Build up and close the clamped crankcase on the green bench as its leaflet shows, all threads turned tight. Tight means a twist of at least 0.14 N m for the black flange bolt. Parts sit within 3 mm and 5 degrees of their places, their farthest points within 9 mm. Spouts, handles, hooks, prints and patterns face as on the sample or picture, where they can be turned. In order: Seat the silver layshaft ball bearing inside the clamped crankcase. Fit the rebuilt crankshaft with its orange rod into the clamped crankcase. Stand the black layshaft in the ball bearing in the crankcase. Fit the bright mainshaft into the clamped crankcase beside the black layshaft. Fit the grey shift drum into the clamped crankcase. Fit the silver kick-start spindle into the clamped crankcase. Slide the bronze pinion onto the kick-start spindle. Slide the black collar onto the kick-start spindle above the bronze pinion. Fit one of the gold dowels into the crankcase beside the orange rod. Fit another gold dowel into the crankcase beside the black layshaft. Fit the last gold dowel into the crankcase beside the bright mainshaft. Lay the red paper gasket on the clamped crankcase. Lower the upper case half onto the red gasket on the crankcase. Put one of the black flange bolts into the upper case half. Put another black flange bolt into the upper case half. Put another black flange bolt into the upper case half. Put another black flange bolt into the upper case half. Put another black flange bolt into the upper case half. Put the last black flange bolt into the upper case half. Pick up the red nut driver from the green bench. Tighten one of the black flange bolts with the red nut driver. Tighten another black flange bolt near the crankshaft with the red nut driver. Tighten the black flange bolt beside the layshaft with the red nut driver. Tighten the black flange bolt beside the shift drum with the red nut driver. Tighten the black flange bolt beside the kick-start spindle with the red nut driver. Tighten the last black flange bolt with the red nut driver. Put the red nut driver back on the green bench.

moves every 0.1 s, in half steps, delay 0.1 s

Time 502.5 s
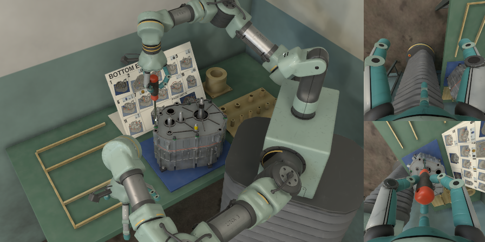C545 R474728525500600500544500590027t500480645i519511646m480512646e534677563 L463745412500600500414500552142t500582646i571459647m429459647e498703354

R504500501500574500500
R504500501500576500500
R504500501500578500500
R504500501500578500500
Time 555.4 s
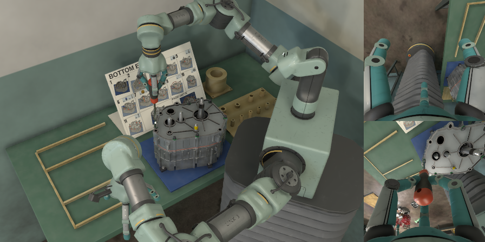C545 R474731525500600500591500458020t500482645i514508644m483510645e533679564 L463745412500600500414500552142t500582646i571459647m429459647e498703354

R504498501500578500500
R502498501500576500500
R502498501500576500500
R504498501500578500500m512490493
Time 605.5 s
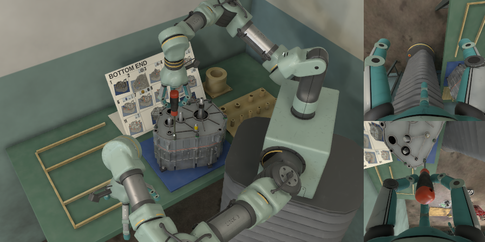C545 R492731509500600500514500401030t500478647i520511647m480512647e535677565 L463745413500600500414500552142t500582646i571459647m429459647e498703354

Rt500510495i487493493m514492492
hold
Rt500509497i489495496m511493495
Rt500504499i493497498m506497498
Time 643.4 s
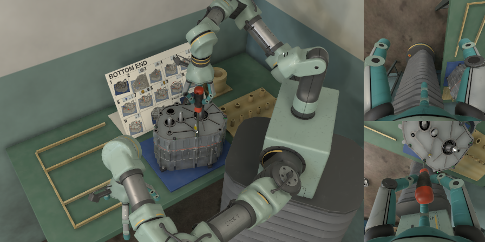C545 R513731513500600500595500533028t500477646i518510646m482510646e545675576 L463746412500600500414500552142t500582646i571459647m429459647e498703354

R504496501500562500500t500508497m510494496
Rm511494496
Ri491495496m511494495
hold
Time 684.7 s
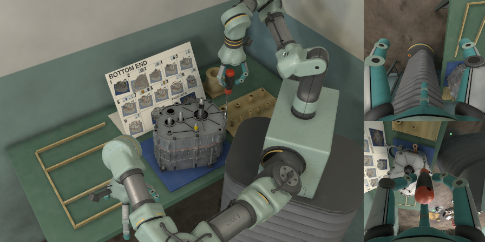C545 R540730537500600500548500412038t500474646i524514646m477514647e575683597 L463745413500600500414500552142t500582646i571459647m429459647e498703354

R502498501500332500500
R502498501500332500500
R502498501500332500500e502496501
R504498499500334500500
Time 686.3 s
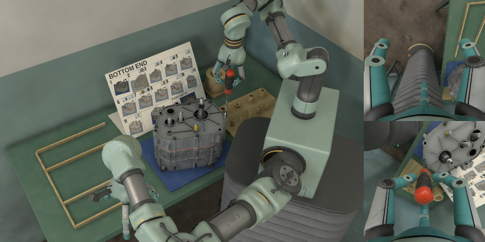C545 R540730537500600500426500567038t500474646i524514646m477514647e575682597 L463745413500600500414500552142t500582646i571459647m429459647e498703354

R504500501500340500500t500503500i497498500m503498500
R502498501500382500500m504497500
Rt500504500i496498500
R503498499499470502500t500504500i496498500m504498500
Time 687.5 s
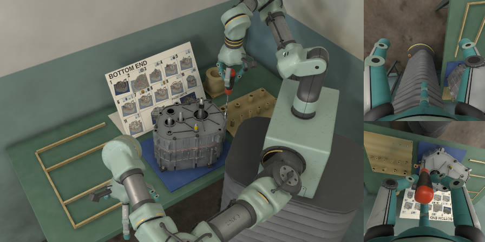C545 R540731537500600500403500477027t500478646i519511646m482510646e575683597 L463745413500600500414500552142t500582646i571459647m429459647e498703354

R502498501500590500500i488493494e501496498
R502498501500628500500
R504496501500644500500
R504496499500648500500
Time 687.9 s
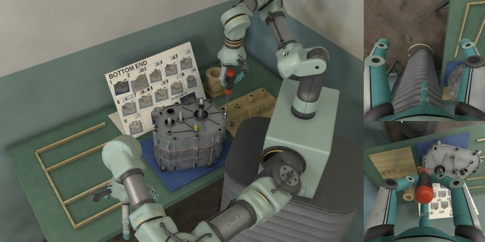C545 R540731537500600500405500531027t500478646i519511646m482510646e575682597 L463745413500600500414500552142t500582646i571459647m429459647e498703354

R504496499500650500500
R503496499499652502500
R502496501499652502500e501498498
R502498501500652500500
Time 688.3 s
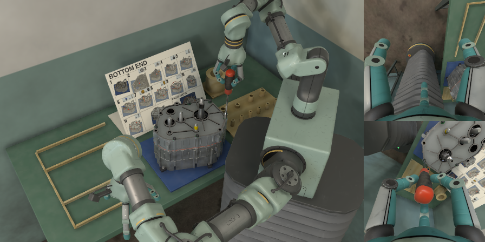C545 R540731537500600500448500585027t500478646i519511646m482510646e575683597 L463745413500600500414500552142t500582646i571459647m429459647e498703354

R504498501500652500500
R503496499500652500500
R503496499500652500500
R503496499500652500500e498500499
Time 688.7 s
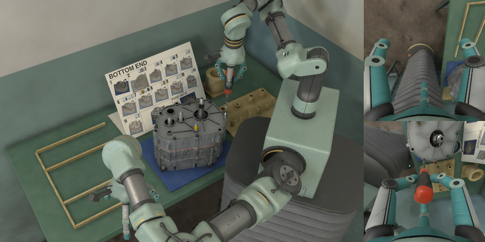C545 R540731537500600500536500593027t500478646i519511646m482510646e575683597 L463745413500600500414500552142t500582646i571459647m429459647e498703354

R502498501500652500500
R504498499500652500500
R504496499500652500500
R504496499500652500500m512492494
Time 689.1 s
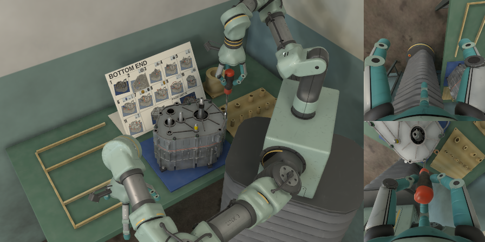C545 R540731537500600500588500547027t500478646i519511646m482510646e575683597 L463745413500600500414500552142t500582646i571459647m429459647e498703354

R502496501500644500500e500498500
R502498501500606500500
R502498501500562500500t500509497i489494495m512493494
hold
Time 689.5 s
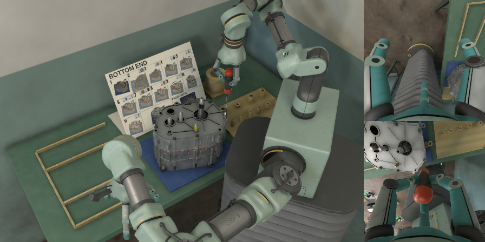C545 R540731537500600500598500479021t500481645i516509644m485509645e575683598 L463745413500600500414500552142t500582646i571459647m429459647e498703354

hold
Rt500508496
hold
R502500501500504500500i490494495m511493494
R504500499500524500500t500509496i489494495
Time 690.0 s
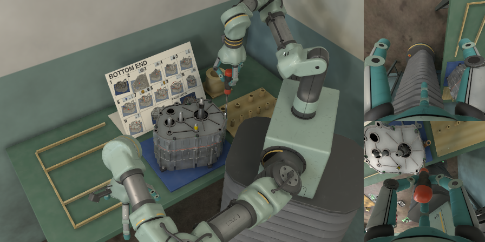C545 R540730537500600500596500472021t500480645i516509645m485509645e575683598 L463745413500600500414500552142t500582646i571459647m429459647e498703354

R504498499500546500500
R504498499500564500500
R502500501500572500500m512492494
R502500501500576500500
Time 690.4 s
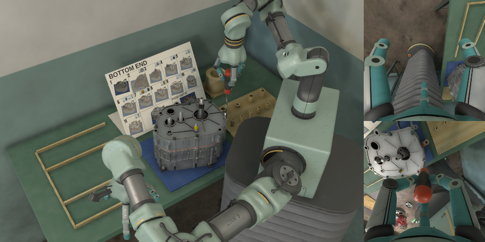C545 R540730537500600500589499455023t500479646i516509645m484510645e575683598 L463745413500600500414500552142t500582646i571459647m429459647e498703354

R502500501500578500500
R502500501500578500500
R502500501500578500500i485495493m511488493
R502500501500578500500e501498498
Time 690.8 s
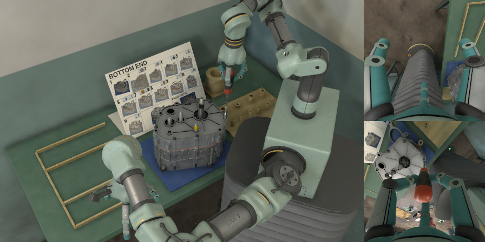C545 R540730537500600500564500423026t500478646i520508646m486513645e575683598 L463745413500600500414500552142t500582646i571459647m429459647e498703354

R504500501500576500500i482497492m508485493
R504500501500564500500
R504500501500550500500i481499493m506483494
R504498501500482500500m509485493
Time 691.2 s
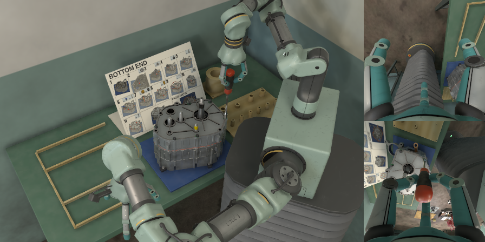C545 R540730537500600500529500404025t500479646i518508645m485513645e575683597 L463746412500600500414500552142t500582646i571459647m429459647e498703354

hold
hold
Ri487495494
hold
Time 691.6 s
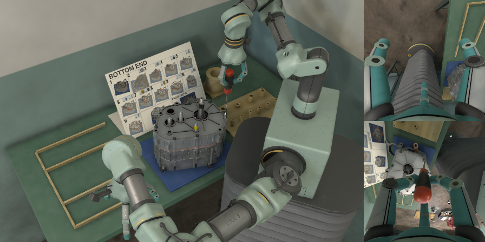C545 R540730537500600500536500407027t500478646i516511645m480511646e575683597 L463745413500600500414500552142t500582646i571459647m429459647e498703354

R502498501500508500500t500512495i487494494m516487492
R502498501500522500500t500513495
R502498501500538500500i487493494
R503498499500546500500m516487491
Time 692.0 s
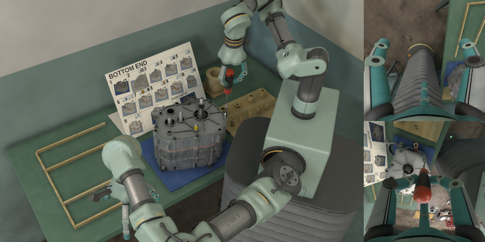C545 R540730537500600500531500405027t500478646i516510645m481511646e575683597 L463745413500600500414500552142t500582646i571459647m429459647e498703354

R503498499500550500500
R502498501500552500500i484495492m514485491
R502498501500552500500
R502498501500554500500
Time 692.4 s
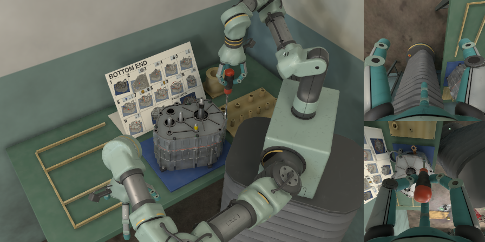C545 R540730537500600500505500400027t500477647i518509646m483512646e574683597 L463745413500600500414500552142t500582646i571459647m429459647e498703354

R504498501500548500500
R504498501500538500500i483497492m512483491
R504498501500528500500
R502498501500498500500
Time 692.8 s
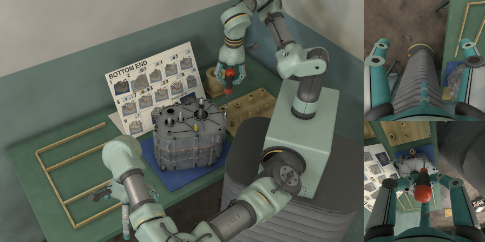C545 R540730537501600500482500402027t500477647i519508646m484513646e574684597 L463745413500600500414500552142t500582646i571459647m429459647e498703354

Ri481498492m511482491
hold
hold
Ri482498492m511481491
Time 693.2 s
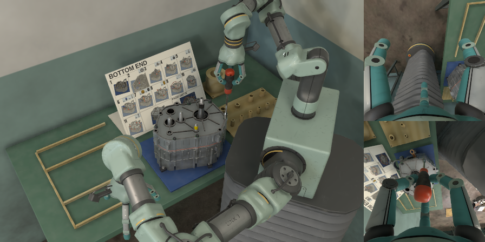C545 R540730537501600500484500401027t500477647i518509646m483512646e574684597 L463745413500600500414500552142t500582646i571459647m429459647e498703354

hold
R504498501500512500500
R504498501500524500500
R504498501500536500500t500511495i486498494m509485493
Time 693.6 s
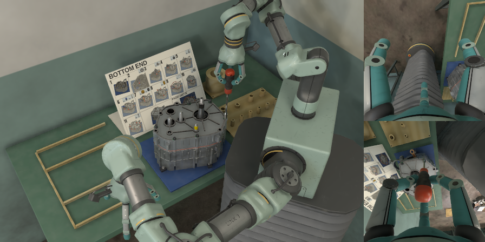C545 R540730537501600500483500402021t500480646i513511644m484505644e574684597 L463745413500600500414500552142t500582646i571459647m429459647e498703354

R504500501500542500500t500507497i495491497m510501497
R504502501500544500500t500508497i495488497m510503498
R504500501500542500500t500507498i496488497
R502500501500532500500t500508496i491488494m505499498
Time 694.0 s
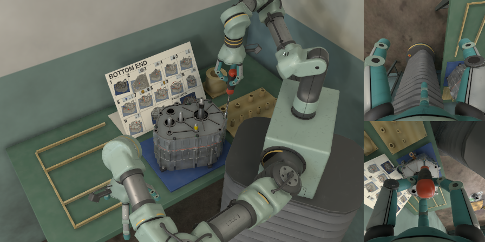C545 R540730537501600500462500408016t500482645i513515645m491502642e574684598 L463745413500600500414500552142t500582646i571459647m429459647e498703354

R503500499500520500500t500507497i491489495m503500499
Rt500505498i493491496m500501500
Rt500506498i492490495m501501500
R504500501t500505498i494491496m499501501
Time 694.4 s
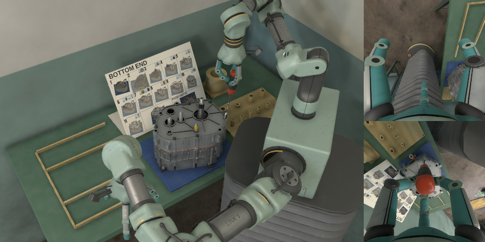C545 R540730537501600500451500413013t500482645i514513646m494503641e574684598 L463745413500600500414500552142t500582646i571459647m429459647e498703354

Ri493490495
Rt500506497
hold
Ri493492495
Rt500503499i496494497m497502501
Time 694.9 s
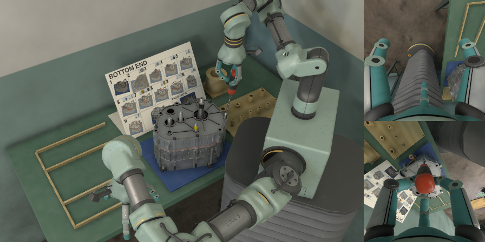C545 R540730537501600499451500413015t500482645i515513646m494504642e574684598 L463745413500600500414500552142t500582646i571459647m429459647e498703354

Rt500495500i504498499m488507503
Rt500488502i513504502m481511505
Rt500487501i514504502m482510504
Rt500491501i511504502
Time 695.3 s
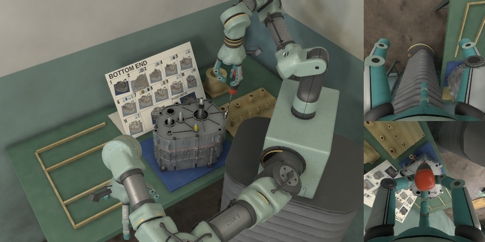C545 R540730537501600500451500413038t500472646i523515646m478513646e574684598 L463745413500600500414500552142t500582646i571459647m429459647e498703354

hold
Rt500499500i502500500
hold
hold
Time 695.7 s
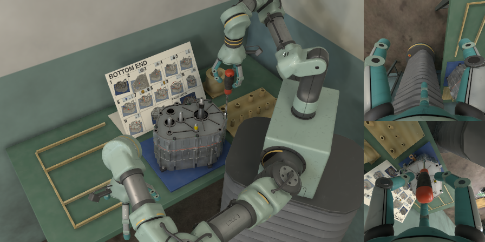C545 R540730537501600500451500413048t500468647i528516647m472516647e574684598 L463745413500600500414500552142t500582646i571459647m429459647e498703354

hold
hold
hold
hold
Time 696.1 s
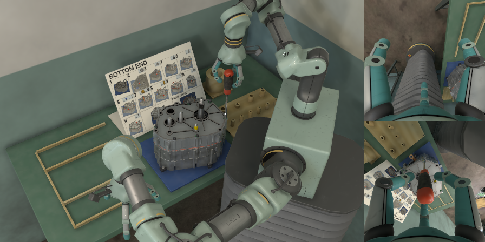C545 R540730537501600500451500413048t500468647i528516647m472516647e574684598 L463745413500600500414500552142t500582646i571459647m429459647e498703354

hold
hold
R502500501t500501500i499499500m502499500
Rt500504499i494497498m506497498
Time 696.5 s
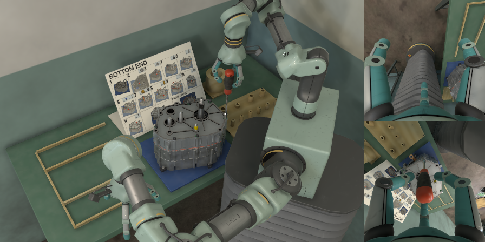C545 R540730537501600500451500413048t500468647i528516647m472516647e574684598 L463745413500600500414500552142t500582646i571459647m429459647e498703354

R502502501t500503500i497499500m503498500
R504502501i497499499m503499499
R504502501t500505499i494497499m506497498
R504502501501500503500t500502500i500500501m500500501
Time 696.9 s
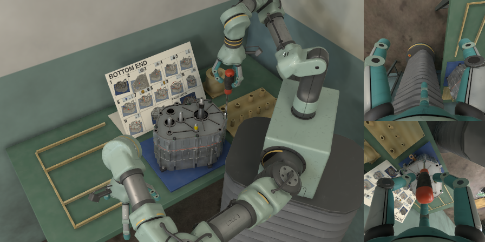C545 R540730538501600500451500413038t500472646i523514645m477513645e574684598 L463745413500600500414500552142t500582646i571459647m429459647e498703354

Rt500503499i497498499m504498499
R503500499t500501501i500500501m499500501
Rt500502499i497498499m503498499
Rt500505499i493496498m507496498
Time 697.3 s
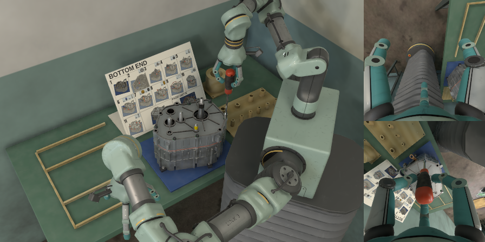C545 R540731538500600500451500413034t500474646i521513646m479512646e574684598 L463745413500600500414500552142t500582646i571459647m429459647e498703354

Rt500504501i497498501m502499501
Rt500502501m499501501
Rt500501500i499499500m502499500
Rt500507497i491495496m510494496
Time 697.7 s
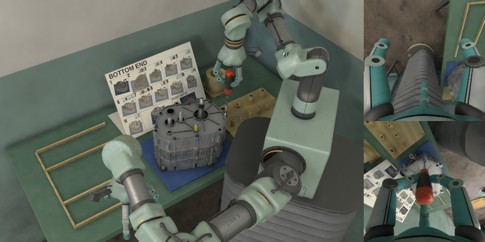C545 R540731537500600500451500413027t500478646i518511646m481511646e574684598 L463745413500600500414500552142t500582646i571459647m429459647e498703354

Rt500511495i486492493m515491493
Rt500509496i488493494m512493494
Rt500509497m510495496
Rt500505498i493495497m506497498
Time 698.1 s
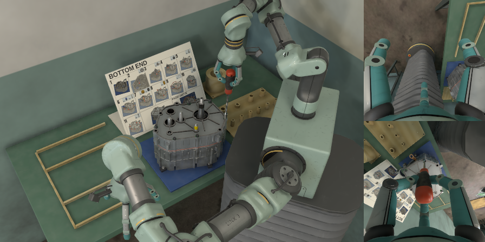C545 R540731537500600500451500413022t500480646i516510645m485508645e574684598 L463745413500600500414500552142t500582646i571459647m429459647e498703354

Rt500506498
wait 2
Rt500504498i496497498m504498498
Rt500501500i499500500m500499500
Rt500499500i500500499m499500500
Rt500498500i501500500m498501500
Rt500497499i502501499m497501499
hold
